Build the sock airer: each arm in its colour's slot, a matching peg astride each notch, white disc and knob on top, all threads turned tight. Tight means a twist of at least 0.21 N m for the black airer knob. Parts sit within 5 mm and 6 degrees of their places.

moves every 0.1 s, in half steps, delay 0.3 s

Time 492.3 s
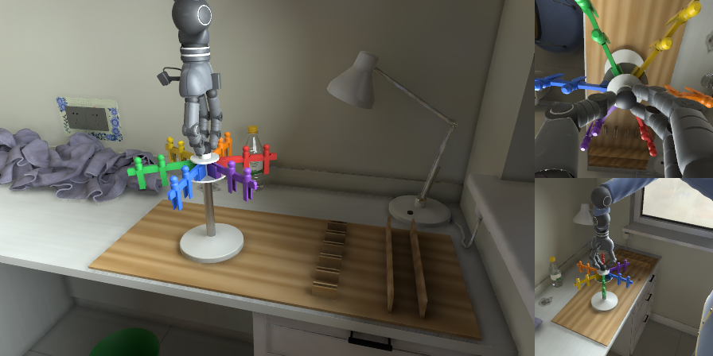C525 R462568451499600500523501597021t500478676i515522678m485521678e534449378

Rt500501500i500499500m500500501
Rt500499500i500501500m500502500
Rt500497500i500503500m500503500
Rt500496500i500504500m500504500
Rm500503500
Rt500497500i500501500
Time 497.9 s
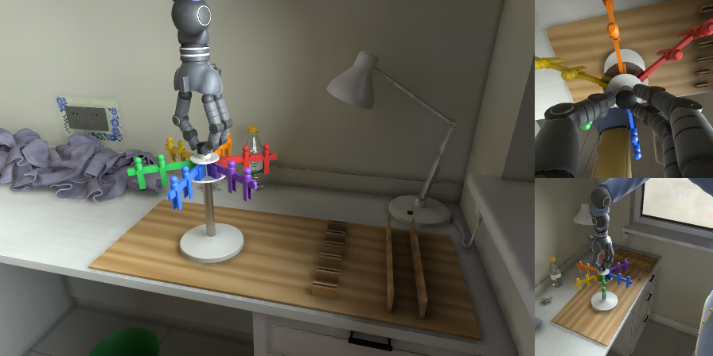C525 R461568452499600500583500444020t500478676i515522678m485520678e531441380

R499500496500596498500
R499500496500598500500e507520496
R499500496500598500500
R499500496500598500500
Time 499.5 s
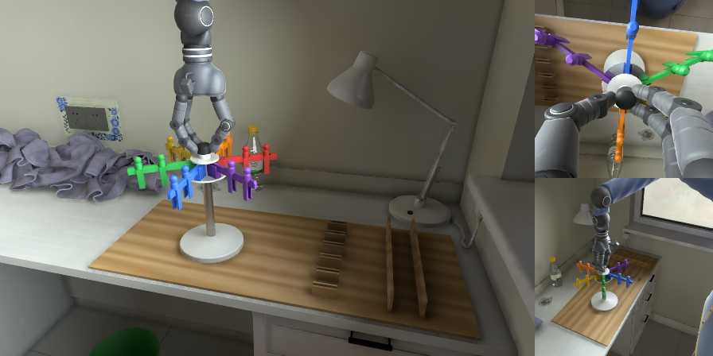C525 R463569451499600500408499538020t500478676i515521678m485520678e534448378

R495500497500522500500
R495500497
hold
hold
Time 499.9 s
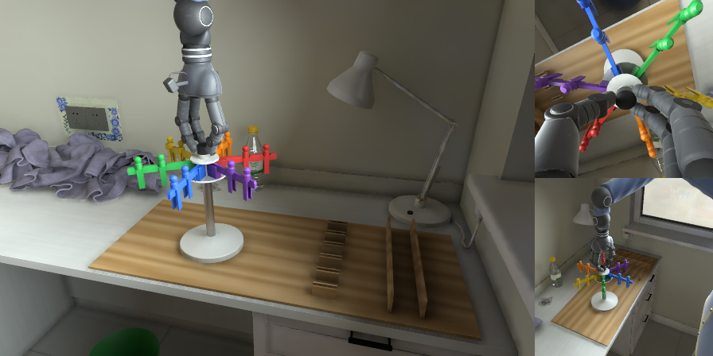C525 R463569451499600500428500569020t500478676i515521678m485520678e534447378

R495500497498510500500
R495500497498522500500
R495502497500526500500e500504500
R495502497500524500500
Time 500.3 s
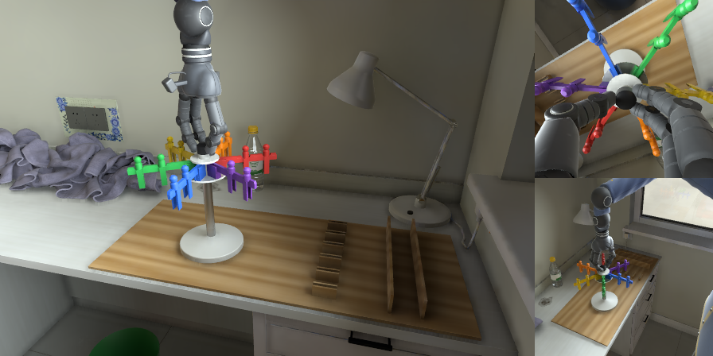C525 R463569451499600500432500573020t500478676i515521678m485520678e534447378

R495500497500516500500
hold
hold
R498498498
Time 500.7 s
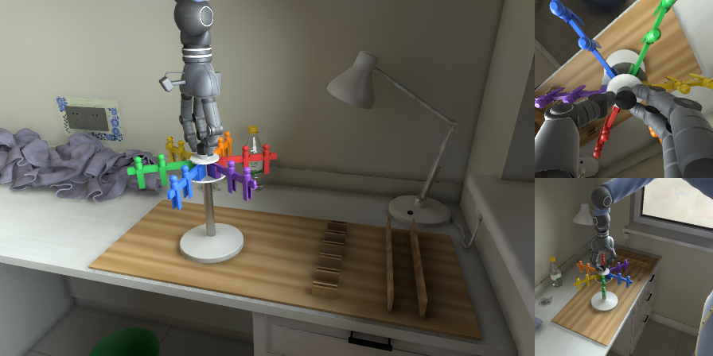C525 R463569451499600500444500583020t500478676i515521678m485520678e534447378

hold
hold
hold
R498498498500500500500
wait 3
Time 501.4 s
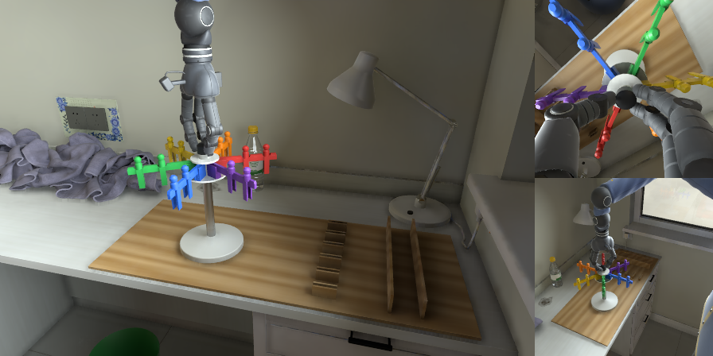C525 R463569451499600500444500583020t500478676i515521678m485520678e534447378

Rt500518493i500486495
Rt500509497i500493498m500493498
Rt500499500i500500501m500500501
Rt500498500i500502500m500502500
R498498498t500498500i500503500m500502500
Rt500497499i500504499m500503499
Rt500491500i500509500m500509500
Rt500491500m500509500
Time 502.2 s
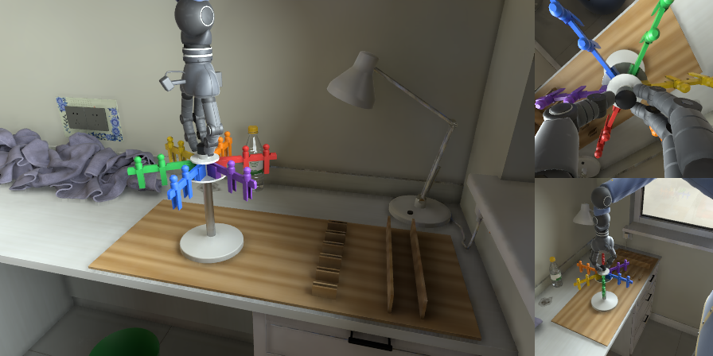C525 R463569451499600500444500583024t500476677i515523678m485522678e534447378

Ri500505500
hold
hold
R496484499
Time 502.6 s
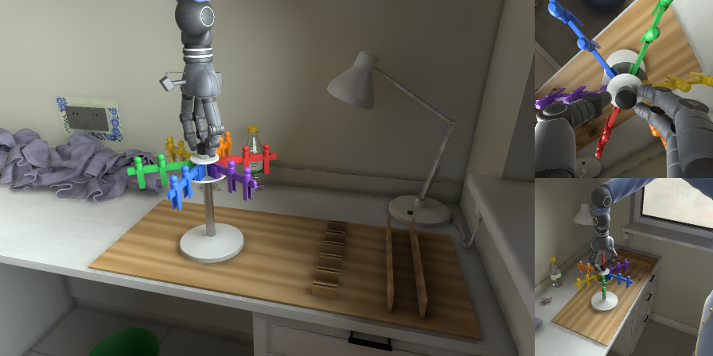C525 R463569451499600499444500583039t500468676i515531678m485529678e534447378

R495462497500502498500t500499500i500501500m500501500e497474497
R492434492t500492500i500508500m500508500e497452488
R484408485m500508500e499446480
R469408464500500500500e503456475
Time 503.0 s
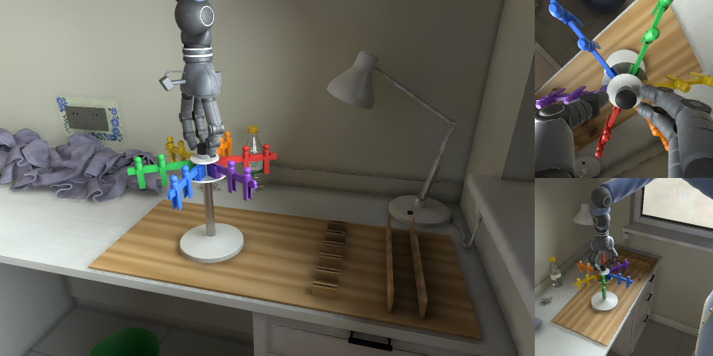C525 R463568451499600500444500583044t500466676i515532678m485532678e534447377

R451426435e504466474
R440452417e498456480
R436472414e495452485
R442484427e494468493
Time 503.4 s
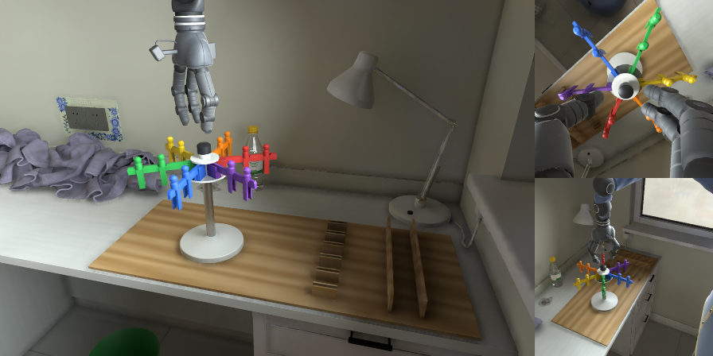C525 R460552448499600500445500584058t500459676i515539678m485539678e533436374

R457490444e497490497
R474494465e503500495
R489498486
R495498497
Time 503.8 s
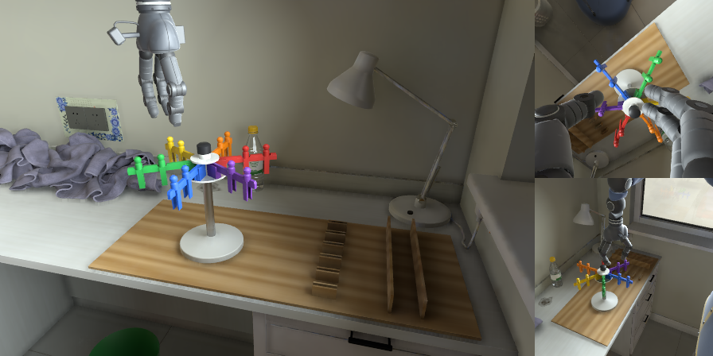C525 R448545431500600501445500584059t500458676i515540678m485540678e532427371

hold
hold
hold
R495498497
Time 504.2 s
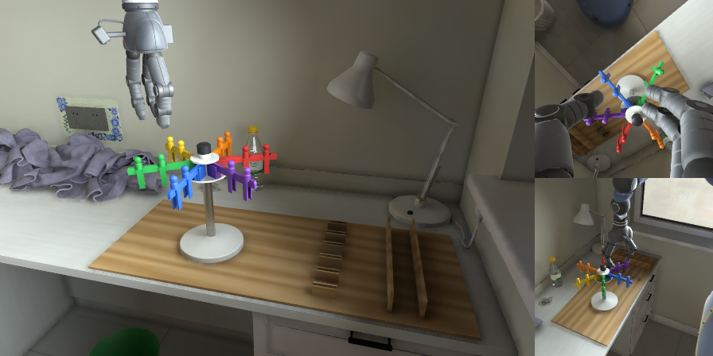C525 R445544427500600500445500584059t500458676i515540678m485540678e531426371

R493498497
hold
hold
hold
hold
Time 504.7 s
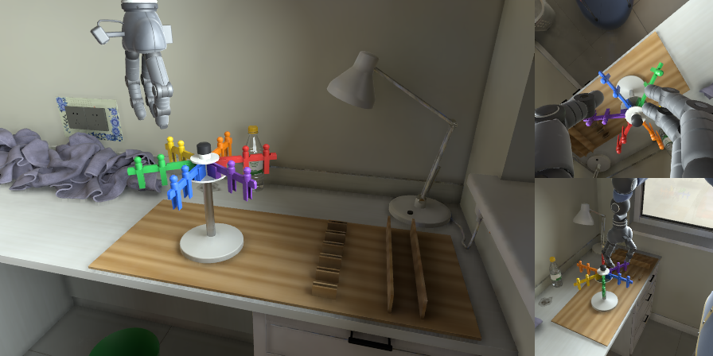C525 R445544427500600499445500584059t500458676i515540678m485540678e531426372

hold
hold
hold
hold
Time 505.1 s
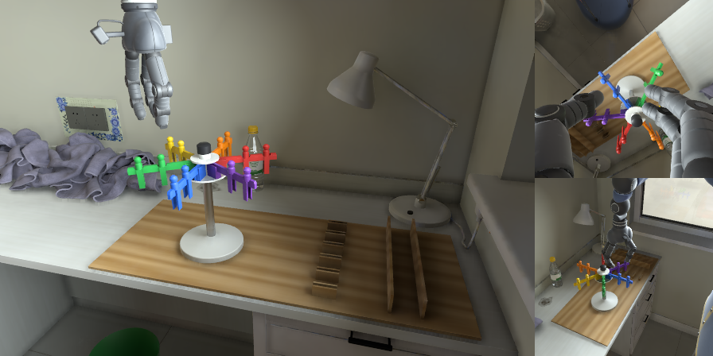C525 R445544427500600499445500584059t500458676i515540678m485540678e531426372

hold
hold
hold
hold
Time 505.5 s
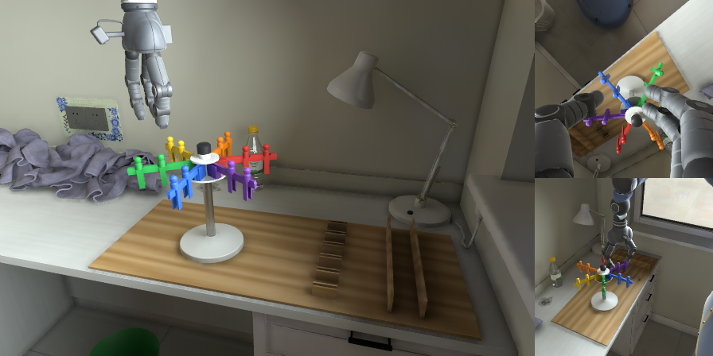C525 R445544427500600499445500584059t500458676i515540678m485540678e531426372

done
